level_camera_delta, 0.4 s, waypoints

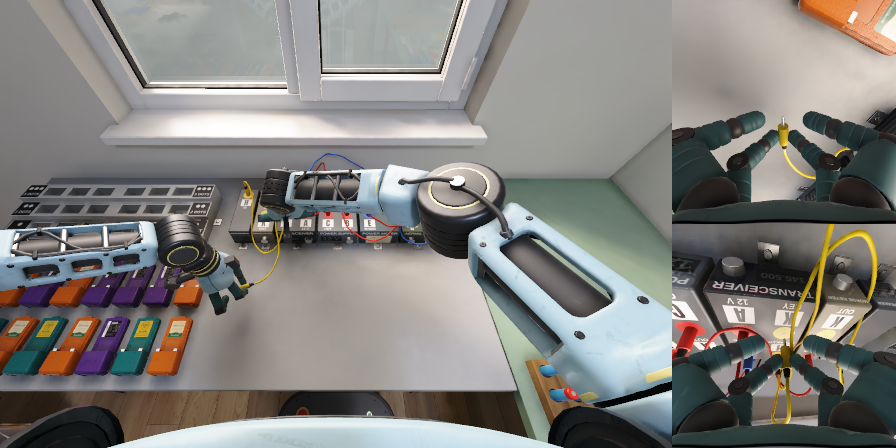R -131 540 445, -13 86 49, -98 -5 -17, 33, tips 19 -24 109, 19 25 109, -19 14 132, -19 -9 131. L -236 580 244, 10 99 4, -35 0 94, 32, tips 19 24 109, 19 -24 109, -19 -12 133, -19 12 133. Base. Head 0 53. Camera 637, 0 80 60, 100 0 0

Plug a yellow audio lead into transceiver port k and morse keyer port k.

R500512497500500501499t500500500i500499500m499487495r500512495 L500500500500500500501t500500500i500500500m500512495r500488495
